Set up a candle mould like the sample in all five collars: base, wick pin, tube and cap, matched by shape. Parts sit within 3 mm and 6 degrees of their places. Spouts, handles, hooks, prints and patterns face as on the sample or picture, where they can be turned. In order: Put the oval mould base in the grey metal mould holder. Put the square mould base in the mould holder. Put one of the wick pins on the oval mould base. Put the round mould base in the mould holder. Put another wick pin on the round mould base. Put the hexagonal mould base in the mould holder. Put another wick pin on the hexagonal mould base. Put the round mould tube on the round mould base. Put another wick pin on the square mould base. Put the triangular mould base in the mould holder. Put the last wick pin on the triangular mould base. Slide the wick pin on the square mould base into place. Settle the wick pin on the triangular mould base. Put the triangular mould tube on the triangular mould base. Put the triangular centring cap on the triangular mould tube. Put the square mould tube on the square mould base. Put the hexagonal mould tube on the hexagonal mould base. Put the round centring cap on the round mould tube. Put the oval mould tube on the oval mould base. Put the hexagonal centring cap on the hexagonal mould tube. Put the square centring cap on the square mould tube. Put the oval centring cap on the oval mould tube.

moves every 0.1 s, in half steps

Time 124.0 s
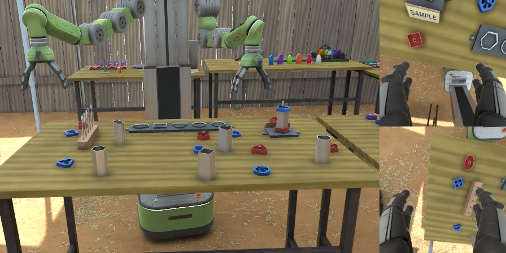C517 R363563598500600500598500520126t518426647i518574647m482574647r482426647e396520665 L569577638500600500402500480126t518574647i518426647m482426647r482574647e544530710

R503496505 L502498504
R503492505 L502494504
R502478504e501478497 L501480502e500480496
R502462504e501462497 L501464502e500466496
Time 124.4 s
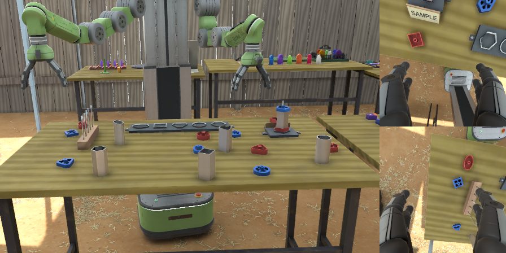C517 R363560597500600500598500520126t518426647i518574647m482574647r482426647e396519665 L569575638500600500402500480126t518574647i518426647m482426647r482574647e544529710

R503452505e502454499 L502454504e501456497
R504460507e503458501 L501462506e501460497
R503472505e502470499 L502474504e501472497
hold
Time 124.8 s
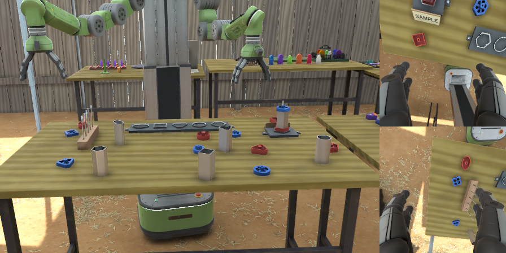C517 R363554598500600500598500520126t518426647i518574647m482574647r482426647e396511665 L569568638500600500402500480126t518574647i518426647m482426647r482574647e544521710

hold
hold
hold
hold
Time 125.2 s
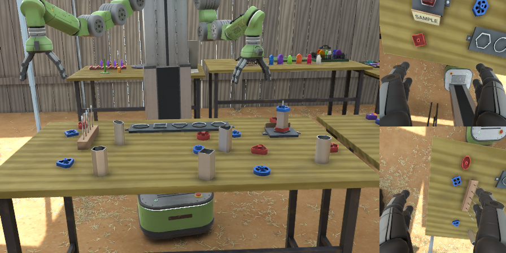C517 R363554597500600500598500520126t518426647i518574647m482574647r482426647e396511665 L569568638500600500402500480126t518574647i518426647m482426647r482574647e544521710

B502498499
B507491496
B514480491
B521470487
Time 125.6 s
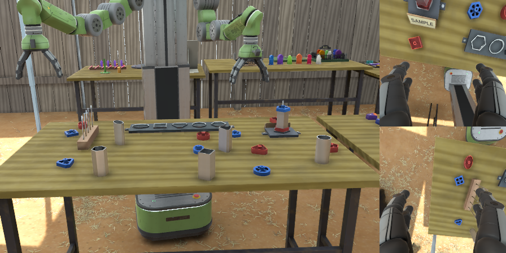C517 R360552597499600500598501519126t518426647i518574647m482574647r482426647e392511663 L566568635500600499402500481126t518574647i518426647m482426647r482574647e540521706

B528461483
B533453479
B536447476
B538445476
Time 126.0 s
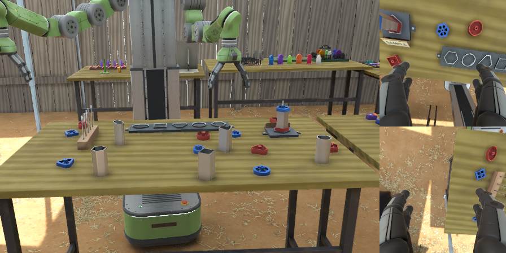C517 R330554585500600500599500512126t518426647i518574647m482574647r482426647e370511652 L538569609500600500401500488126t518574647i518426647m482426647r482574647e521521686

B539444476
B537446476
B534450477
B531456480
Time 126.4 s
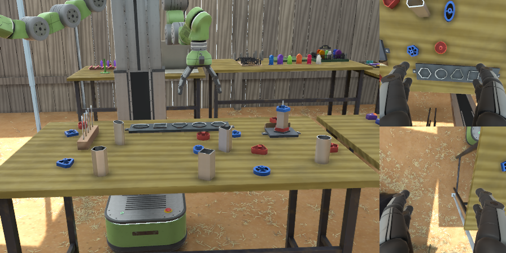C517 R302555577500600500600500507126t518426647i518574647m482574647r482426647e344511640 L512568589500600500400500494126t518574647i518426647m482426647r482574647e497521665

B526463484
B520472488
B512483492
hold
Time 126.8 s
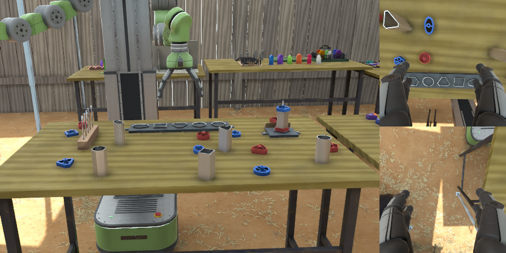C517 R283555572501600500600499503126t518426647i518574647m482574647r482426647e329512634 L494568577501600500400501498126t518574647i518426647m482426647r482574647e483521653

hold
hold
hold
hold
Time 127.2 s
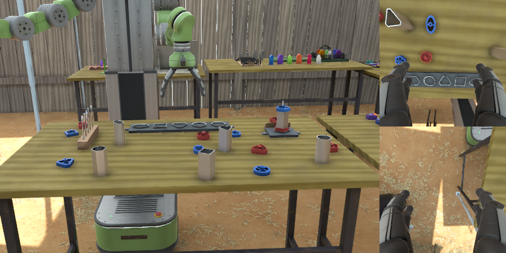C517 R286553574500600500600500503126t518426647i518574647m482574647r482426647e329511634 L496568578500600500400500497126t518574647i518426647m482426647r482574647e483521653

hold
hold
hold
hold
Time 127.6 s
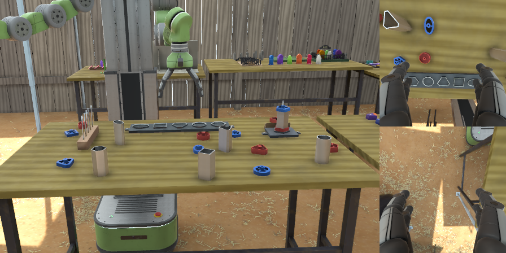C517 R284554573500600500600500503126t518426647i518574647m482574647r482426647e328511634 L494568577500600500400500498126t518574647i518426647m482426647r482574647e482521652

hold
Lt500499500i500501500m500501500r500499500
R507492505t500506500i500494500m500494500r500506500 L505494504t500494500i500506500m500506500r500494500
R513490507t500512500i500489500m500489500r500511500 L508490507500504500500t500488500i500512500m500512500r500488500
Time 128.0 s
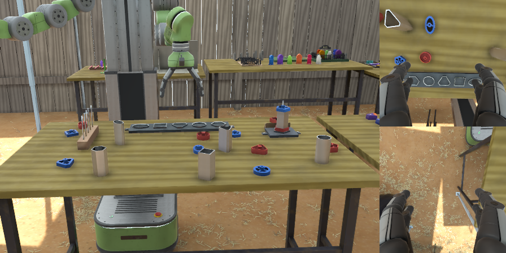C517 R286553573500600500600500503125t518429647i518570647m482570647r482430647e329511634 L495568578500600500400500498124t518570647i518430647m482430647r482570647e483520653

R531490511t500511500i500489500m500489500r500511500 L521486518500508500500t500489500i500512500m500512500r500488500
R550494516500498500500t500509499i500489499m500489499r500511499 L537488530500514500500t500491500i500511500m500511500r500489500
R565502519t500506500i500489500m500489500r500511500 L550496539500518500500t500494500i500511500m500511500r500489500
R574510524500498500500t500505500i500489500m500489500r500511500 L561506545500520500500t500495500i500511500m500511500r500489500
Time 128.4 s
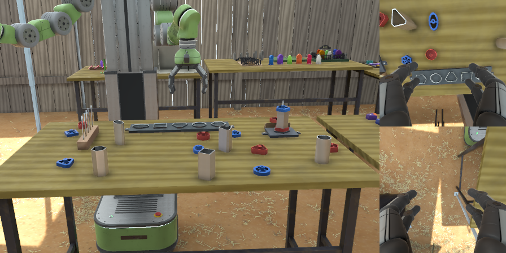C517 R295553576500600500600500504098t518442647i518556647m482556647r482444647e334518636 L503566583500600500400500508098t518558647i518444647m482444647r482556647e485521656

R581522527t500506500i500488500m500488500r500512500 L567514548500522500500t500495500i500511500m500511500r500489500
R588530528500498500500t500507500i500489500m500489500r500511500 L571520552501526502500t500493500i500511500m500511500r500489500
R589534527t500508500i500489500m500489500r500511500 L576524552501528502500t500492500i500511500m500511500r500489500
R591536526500498500500t500508500i500488500m500488500r500512500e558526539 L579526553500528500500t500491500i500511500m500511500r500489500e526536522
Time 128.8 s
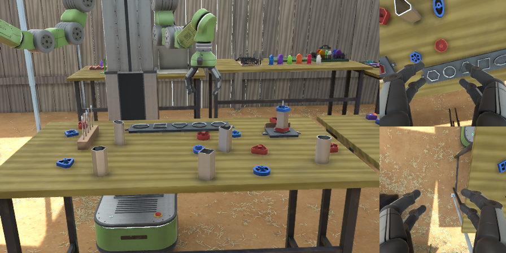C517 R313560581499600499600501505077t518450647i518543647m482543647r482457647e345525644 L518570593499600500404499526076t518550647i518457647m482457647r482543647e489525662

R589536527502496499500t500508500i500488500m500488500r500512500 L580528552499526498500t500491500i500505500m500505500r500495500
R590538528t500509500i500489500m500489500r500511500 L579528550500526500500t500491500i500505500m500505500r500495500
R590538531t500509500i500495500m500495500r500505500 L581528549502528499500t500492500
R588538532499498498500t500511500i500496500m500496500r500504500 L582526547502528499500t500501500i500504500m500504500r500496500
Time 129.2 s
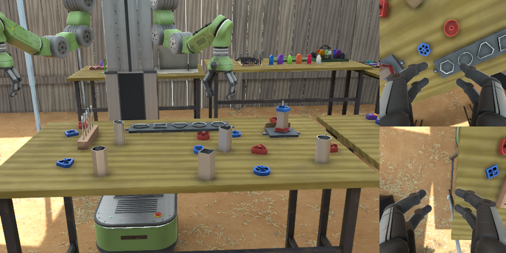C517 R331568586499600500600501506055t518461647i518532647m482532647r482468647e357532653 L535576603499600500411499545060t518540647i518463647m482463647r482537647e495532667

R586538533t500504500 L581526545499528498500t500494499i500513498m500513498r500487498
R585540536502496499500t500506499i500488498m500488498r500512498 L581526545499528498500t500497500i500501500m500501500r500499500
R583538539t500503500i500499500m500499500r500501500 L581526545499528498500t500493499i500506499m500506499r500494499
R581538540t500504499i500496499m500496499r500504499 L584524541499526498500t500499500i500494501m500494501r500506501
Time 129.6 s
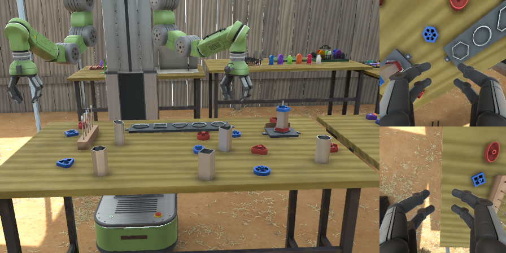C517 R349576593499600500600501508043t518467646i518526646m482526646r482474646e366541662 L552582612499600500421500561050t518535646i518469646m482469646r482531646e502536669

R580538543501498497500t500503501i500505501m500505501r500495501 L583526539500528500500e543518500
R579540546t500502500 L584526538502528499500
R579540548500496500500 L584526538501528497500
R576538552r500499500 L585522536499528498500
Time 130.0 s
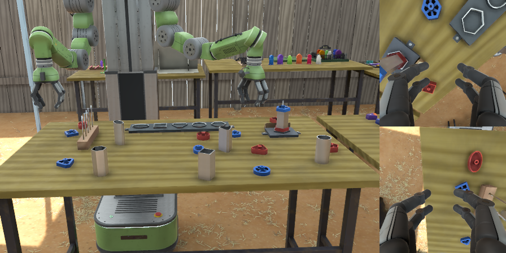C517 R364583601499600499600501510044t518470647i518530647m482530647r482470647e372549673 L567587618499600500433499574055t518536646i518465647m482465647r482535647e511538669

R572540557 L583526535499528498500
R568540559501498497500 L584526534499526498500
R565542561 L581530531499526498500
R559544559501498497500 L578534526499524498500
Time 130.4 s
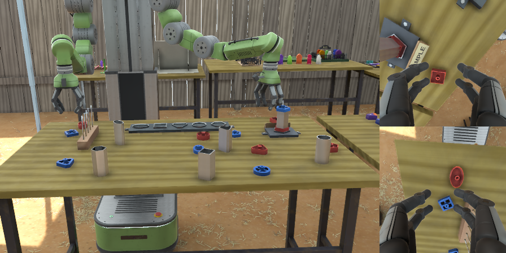C517 R380592614499600499599501511044t518470646i518530647m482530647r482470647e376556685 L587594625498600500450499587056t518536646i518464647m482464647r482536647e522536668

R549546553502498499500 L566536521501522497500
R540544544 L552536517500518496500
R526536531 L532532512498512496500
R513528520 L515526508499506498500
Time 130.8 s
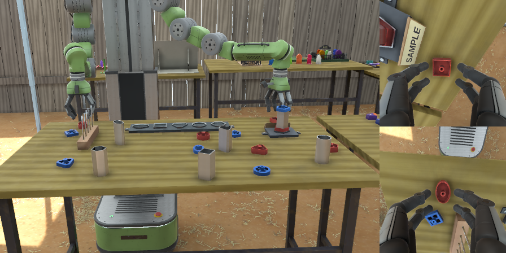C517 R388601622499600500599501512044t518470646i518530647m482530647r482470647e376562694 L597602629499600500460499592056t518536646i518464647m482464647r482536647e531533668

R504518512 L506514503
L501506502
R499502503 L500500500499500498500
hold
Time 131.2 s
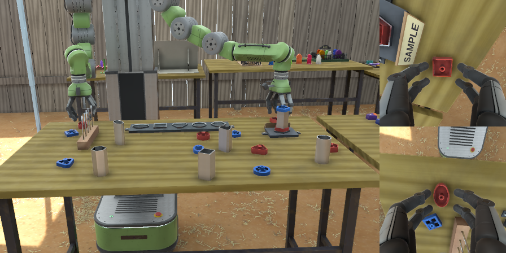C517 R388603623499600500599501512044t518470646i518530647m482530647r482470647e376563696 L598603628499600500461500592056t518536646i518464647m482464647r482536647e532532667

hold
L496498502
hold
hold
R495498503
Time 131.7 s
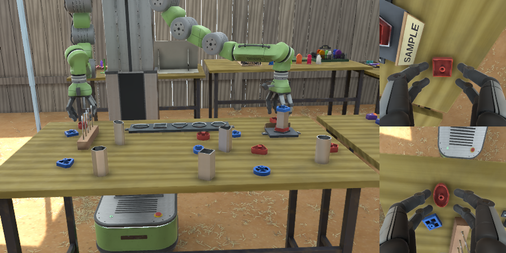C517 R388603623499600500599501512044t518470646i518530647m482530647r482470647e376563696 L598604628500600500461500592056t518536646i518464647m482464647r482536647e532532668

hold
hold
hold
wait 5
L495496503
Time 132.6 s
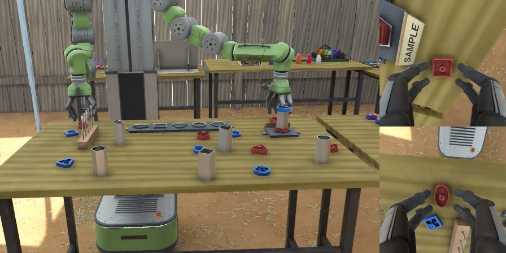C517 R388603623499600500599501512044t518470646i518530647m482530647r482470647e376563696 L598603628500600500461500592056t518536646i518464647m482464647r482536647e532532668

hold
hold
hold
hold
R497504499499498498500
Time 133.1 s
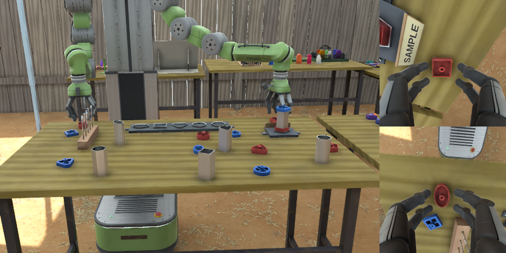C517 R388603623499600500599501512044t518470646i518530647m482530647r482470647e376563696 L597603629500600500461500592056t518536646i518464647m482464647r482536647e531533668

R495508498
R495514498
R497516499
R498520501
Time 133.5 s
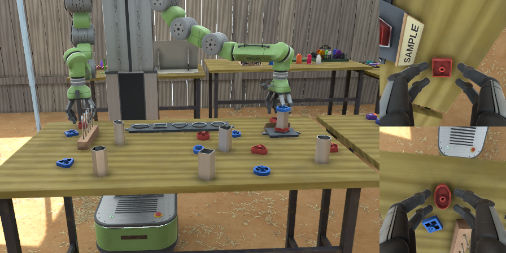C517 R388606623500600500599500513044t518470646i518530647m482530647r482470647e376564696 L597603629500600500461500592056t518536646i518464647m482464647r482536647e531533668

R498520501
R499516503
R498510501
hold
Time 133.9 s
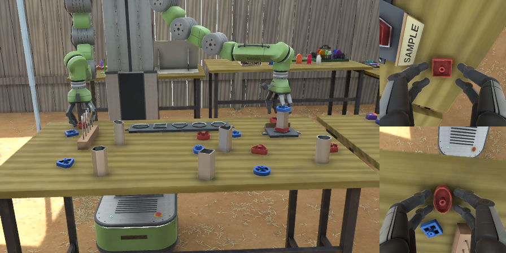C517 R388609623500600500599500513044t518470646i518530647m482530647r482470647e376565697 L598603629500600500461500592056t518536646i518464647m482464647r482536647e531533668

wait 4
R497500504t500505500i500494500m500494500r500505500
R497502504
Rr500505500
R498500501t500505500i500494500m500494500r500505500
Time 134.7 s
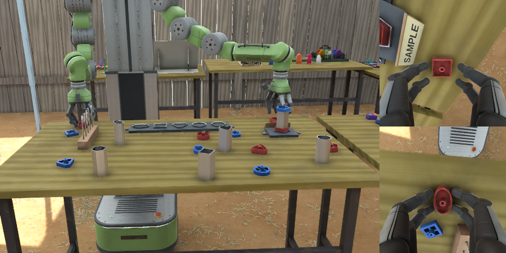C517 R387609623500600500599500513035t518474646i518525647m482525647r482475647e376565697 L597603629500600500461500592056t518536646i518464647m482464647r482536647e531533668

Ri500494500m500494500r500505500
Rt500504500i500494500m500494500r500505500
Rt500503499i500493498m500493498r500507498
R498498501t500512496i500481493m500481493r500519493
R498490501t500520492i500470486m500470486r500530486
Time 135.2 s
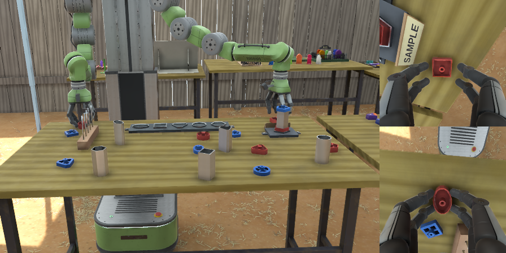C517 R388609623500600500599500513028t518477646i518521647m482522647r482477647e376565697 L598603629500600500461500592056t518536646i518464647m482464647r482536647e531533668

R500480500500498500500t500523490i500468484m500467484r500533484
R513468500500490500500t500519492i500473487m500471487r500529487
R530462497500480500500t500514495i500479491m500477491r500524491
R551464493500466500500
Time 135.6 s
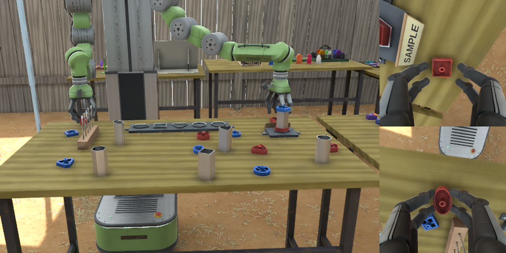C517 R391603622500600499598500520025t519479646i518520646m482521646r482478646e376563695 L597603629500600500461500592056t518536646i518464647m482464647r482536647e531533668

R567472489500454500500i500478491
R577478488502448499500
R580484488501446497500
R580488488499444498500t499515494i500477490m500475489r500525489e525480466 Le502500499
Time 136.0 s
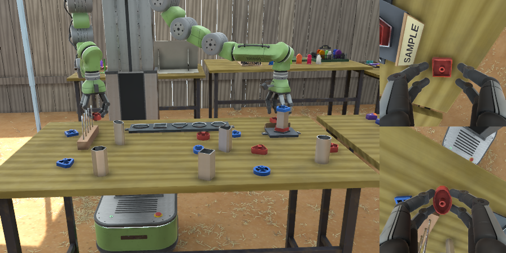C517 R406599619500600500585500552025t519479646i518520646m482521647r482478646e380561688 L598603628500600500461500592056t518536646i518464647m482464647r482536647e531533668

R580490488499444498500t499517493i500474488m500472487r500528487
R582488488499444498500t499520492i500471486m500469485r500531485
R582490488499444498500t500521491i500469485m500468484r500533484
R581490486499444498500r500532485
